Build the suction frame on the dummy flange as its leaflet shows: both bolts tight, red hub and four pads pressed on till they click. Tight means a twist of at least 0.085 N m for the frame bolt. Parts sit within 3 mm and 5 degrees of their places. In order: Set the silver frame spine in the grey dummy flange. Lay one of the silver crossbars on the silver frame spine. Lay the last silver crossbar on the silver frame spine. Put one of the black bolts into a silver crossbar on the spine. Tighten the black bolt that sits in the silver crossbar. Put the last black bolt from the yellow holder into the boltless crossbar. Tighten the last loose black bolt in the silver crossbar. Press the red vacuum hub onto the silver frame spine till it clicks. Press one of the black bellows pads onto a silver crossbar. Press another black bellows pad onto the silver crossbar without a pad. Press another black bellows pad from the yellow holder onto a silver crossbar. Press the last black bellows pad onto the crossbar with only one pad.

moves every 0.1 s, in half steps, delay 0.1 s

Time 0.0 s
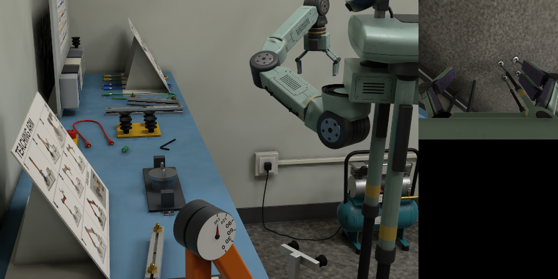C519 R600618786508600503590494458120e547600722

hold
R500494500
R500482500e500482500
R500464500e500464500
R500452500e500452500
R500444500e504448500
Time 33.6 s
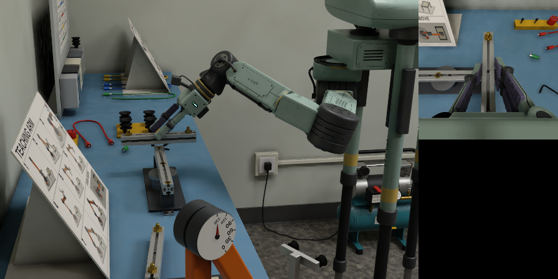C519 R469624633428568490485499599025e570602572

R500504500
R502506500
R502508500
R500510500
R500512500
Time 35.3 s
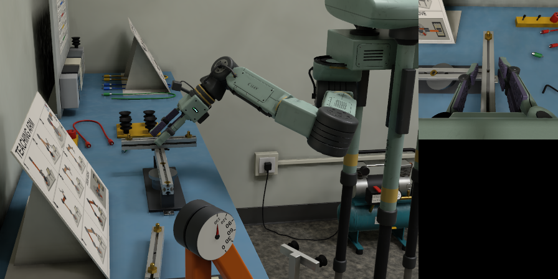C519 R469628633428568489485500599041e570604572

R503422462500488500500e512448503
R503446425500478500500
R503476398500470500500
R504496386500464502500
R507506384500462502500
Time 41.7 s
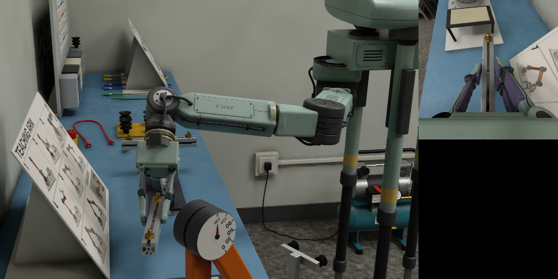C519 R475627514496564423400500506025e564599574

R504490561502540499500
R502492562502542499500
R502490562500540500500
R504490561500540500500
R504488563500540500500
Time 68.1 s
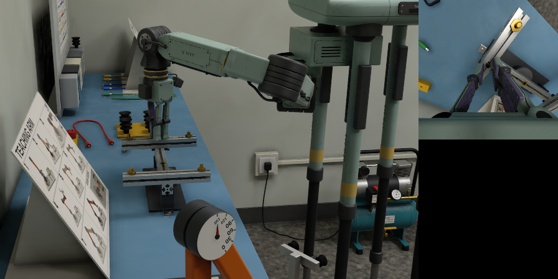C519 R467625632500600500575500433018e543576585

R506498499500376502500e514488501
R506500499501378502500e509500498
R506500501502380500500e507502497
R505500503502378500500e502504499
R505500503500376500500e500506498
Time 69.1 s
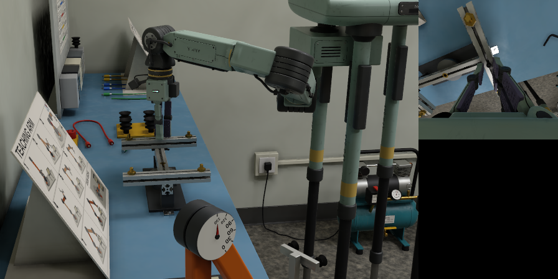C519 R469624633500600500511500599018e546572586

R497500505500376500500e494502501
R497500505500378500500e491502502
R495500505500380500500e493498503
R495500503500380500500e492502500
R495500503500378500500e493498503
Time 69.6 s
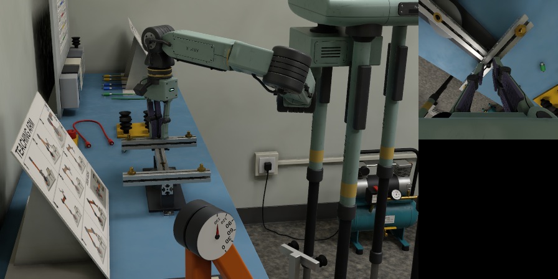C519 R469624634500600500417500556018e545572586

R494500501502378500500e494504501
R492500498502380500500e499488506
R492498498500386500482e505468512
R496498499500428500500e505472512
R500500500500468500500
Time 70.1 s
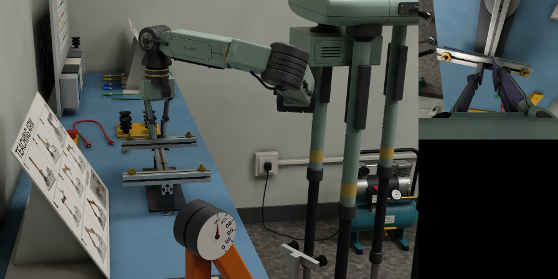C519 R467624634500600500411500455018e544569587

hold
hold
hold
hold
hold
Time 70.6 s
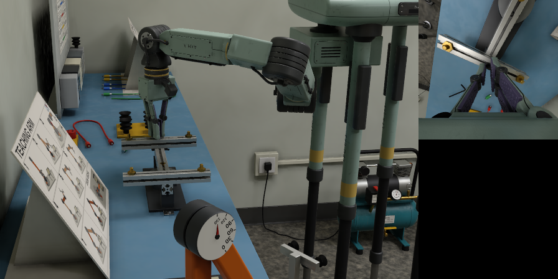C519 R467624634500600500418500443009e545568588

R502500500500550500500
R506500501500598500500
R506500501500620500500
R506500499500622500500e486554482
R507500497500622500500
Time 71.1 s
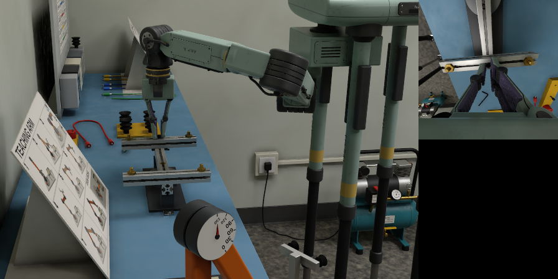C519 R468624635500600500400500505009e543574586

R507500497500620500500e496530491
R505500495500620500500e501514496
R506500493500622500500e508496500
R504500493498622500500e504500499
R502500492498624500500e508492500
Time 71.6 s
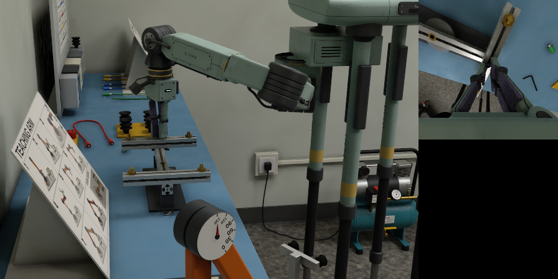C519 R469624634500600500458499591009e542581583

R500500492498622500500e502502499
R500500492500622500500e504496501
R497500493500620500500e500506498
R496500493498620500500e502496500
R495500495498620500500e496504499
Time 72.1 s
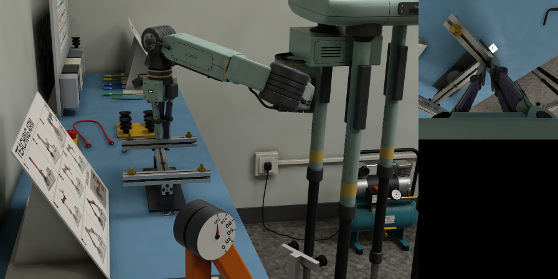C519 R469624632500600500561500579009e543581583

R493500494500620500500e500494502
R493500496500622500500e496502499
R494500499500622502500e500494502
R494500499498622501500e494502501
R494500501498620500500e495494503
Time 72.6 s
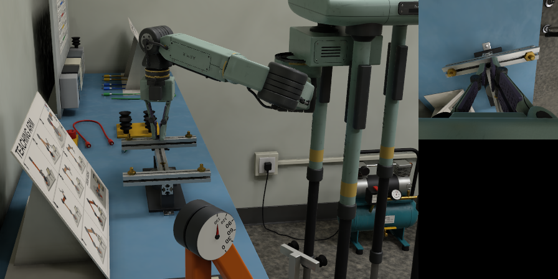C519 R468624632500600500598500483009e542581583

R493500503498622500500e491502502
R495500503500624500500e495496503
R497500503500622500500e496500501
R497500503500612500500
R500500502500576500500
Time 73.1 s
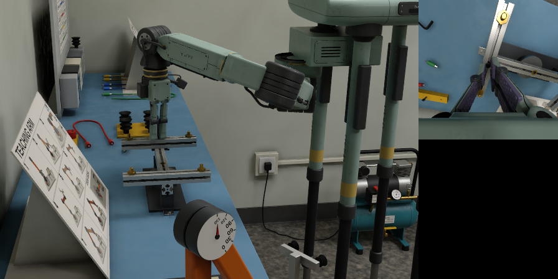C519 R466624633500600500530500405009e541581584

R500500500500530500514
R500500500500506500509
hold
hold
hold
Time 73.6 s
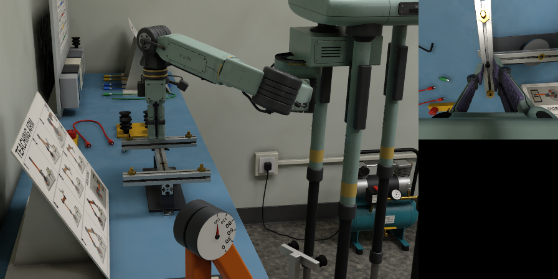C519 R466624633500600500508500400018e539584584

hold
R501500496500452500500
R501500494500402500500
R503500495500378500500
R505500495500380500500e524450512
R505500495500378500500
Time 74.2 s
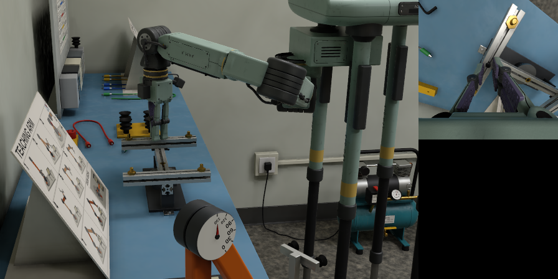C519 R467625632500600500567500426018e542579584

R507498497500378500500e514480503
R506498499500380500500e510492500
R506500499500378500500e505504497
R506500501500378500500e507502497
R505500503500378502500e505502497
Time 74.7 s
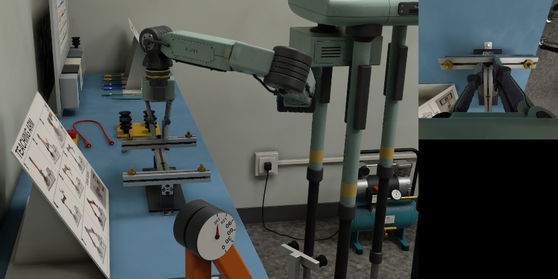C519 R468624631500600500597500525018e546572586

R505500503500378500500e502504499
R505500505502376500500e504496501
R503500507502378500500e502498500
R503500507500378500500e501492502
R501500506500378500500e494504501
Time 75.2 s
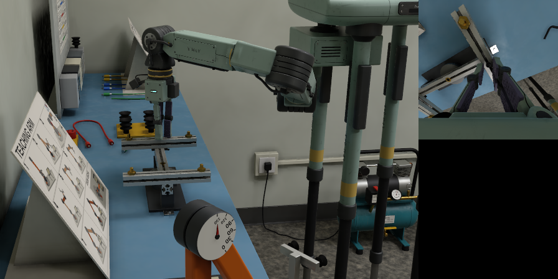C519 R469624633500600500523500597018e546572586

R499500506500378500500e496500501
R497500505500378500500e494500501
R497500505500376500500e492502500
R495500505500378500500e493498503
R495500503500378500500e492504500
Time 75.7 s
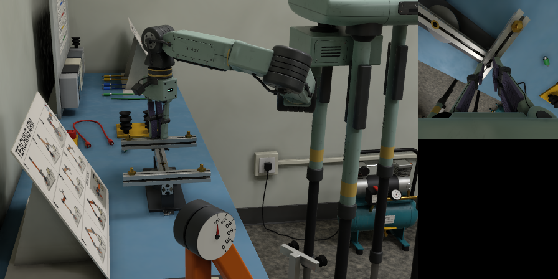C519 R469624634500600500424500565018e545572586

R493498503500376500500e493498503
R494498501502378500500e494504501
R494500499502378500500
R494500499500386500482e505470512
R496500499500428500500
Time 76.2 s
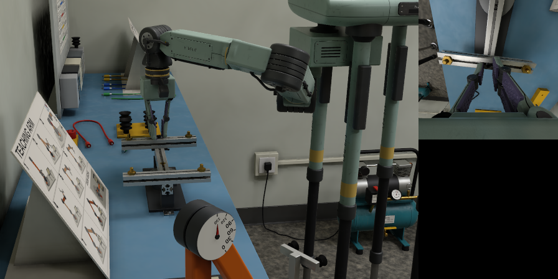C519 R467624634500600500407500463018e544571587

R498500500500470500500
hold
hold
hold
hold
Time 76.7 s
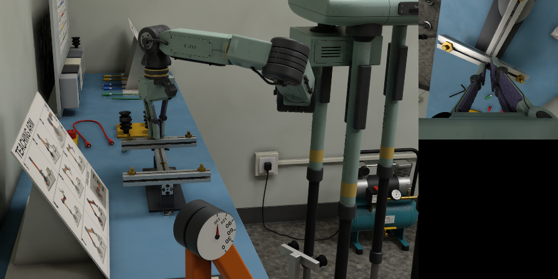C519 R467624634500600500418500443009e544568588

hold
R502500500500548500500
R506500501500596500500
R508500502500618500500
R508500500500620500500
R507500497500622500500e487554485
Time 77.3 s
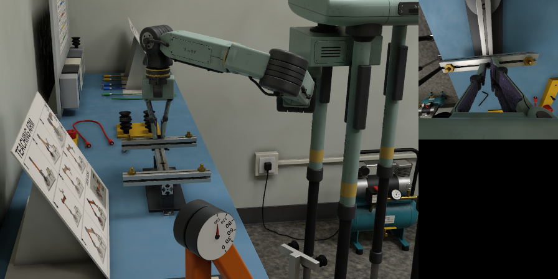C519 R468624635500600500400500504009e543574586

R505500497500622500500e494534490
R505500495500622500500e499516496
R505500495500622500500e506498499
R504500493498620500500e504500499
R502500492498622500500e508492500
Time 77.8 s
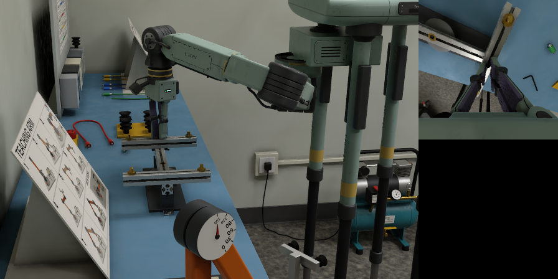C519 R469624634500600500458500591009e542581583

R500500492500624500500e502504499
R500500492500620500500e504496501
R497500493498620500500e500504498
R496500493498620500500e502494500
R495500495500622500500e496506499
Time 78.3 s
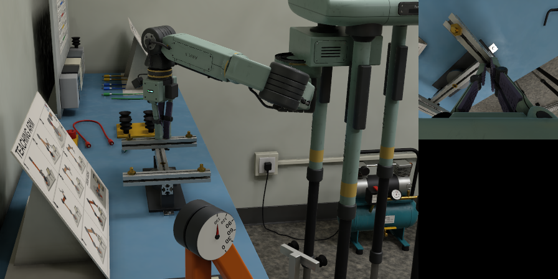C519 R469624632500600500561500579009e543581583

R495500495500620500500e500496502
R493500496500624500500e496504499
R492500498498624501500e497492503
R492500498500624502500e494502501
R494500501500620500500e494502501
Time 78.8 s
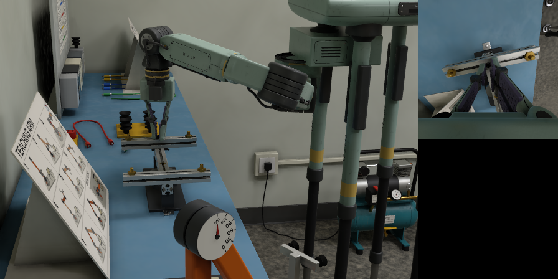C519 R468624632500600500598500482009e542581584

R496500501498620500500e494502501
R495500503498622500500e495494503
R497500503500622500500e495496503
R497500503500614500500
R500500502500572500500
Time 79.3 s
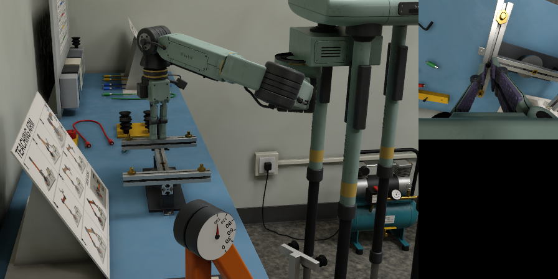C519 R466625633500600500530500405009e541581584

R500500500500530500515
R500500500500506500509
hold
R500500500
hold
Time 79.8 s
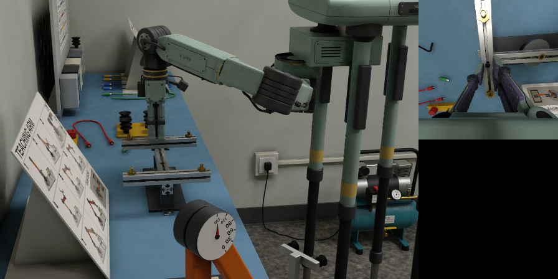C519 R466625633500600500508500400018e539584584

hold
R500500498500452500500
R501500496500404500500
R503498495500382500500
R505498495500378500500e524452510
R505500495500376500500
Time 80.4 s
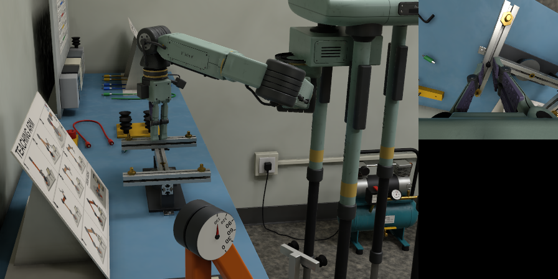C519 R467624632500600500558500418018e542578584

R507500497500380500500e516480504
R507500497500380500500e512492501
R506500499500378500500e507502497
R506498501500378500500e505502497
R505500503500378500500e505502497
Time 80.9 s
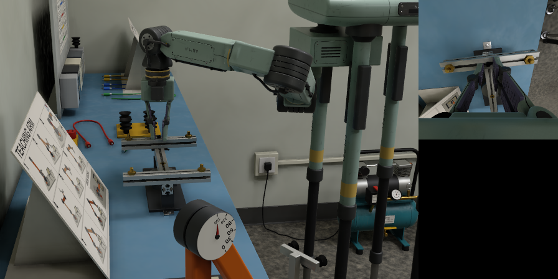C519 R468624631500600500599500515018e546572586

R505500503500378500500e503506497
R505500505500378500500e504496501
R503500507500378500500e500502498
R503500507500376500500e500500500
R501500506500378500500e498502500
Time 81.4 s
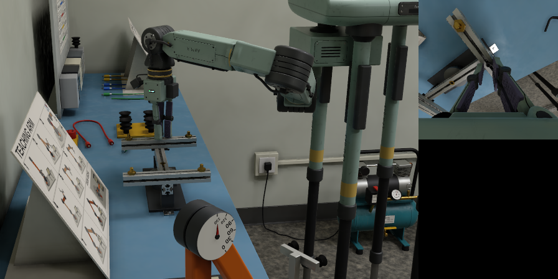C519 R469624632500600500533500594018e546572586

R499500506500378500500e497494503
R496500507500376500500e495494503
R497500505500378500500e494502501
R495500505500378500500e496498501
R493500503500378500500e492504500
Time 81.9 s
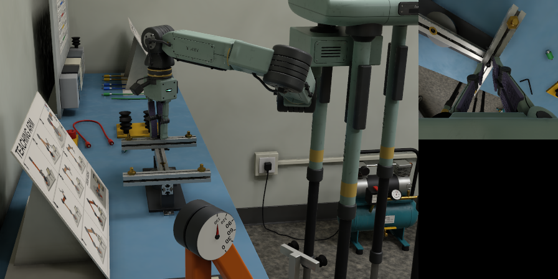C519 R469624634500600500432500573018e545572586

R493500503500376500500e496498501
R494500501500378500500e494504499
R494498499500380500500e501488504
R494498499500386500482
R496500499500424500500
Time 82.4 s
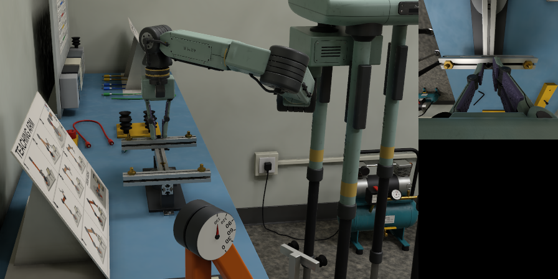C519 R467624634500600500403500474018e544571587

R500500500500470500500
hold
hold
hold
hold
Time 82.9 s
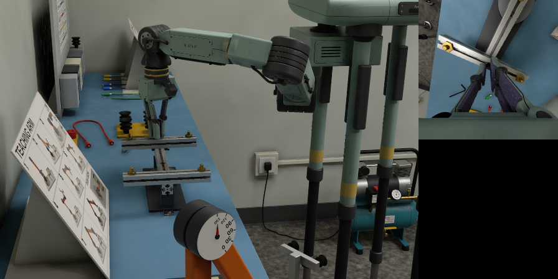C519 R467624634500600500418500443008e545567588

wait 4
R500502498
hold
hold
R504502501500548500500
R506502501500596500500
R508502500500618500500e488554481
R506502499500622500500e486560480
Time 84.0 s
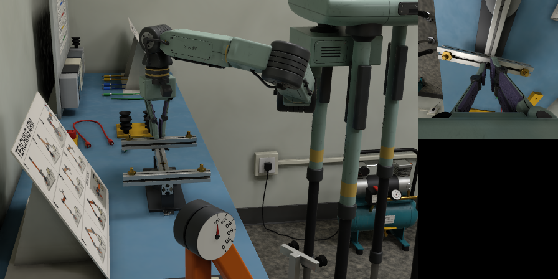C519 R468624635500600500404500473008e544571587

R507502497500624500500
R507502496500624500500e496528493
R505502495500622500500e501514496
R506502493498620500500e504502499
R504502493498624500500e502504499
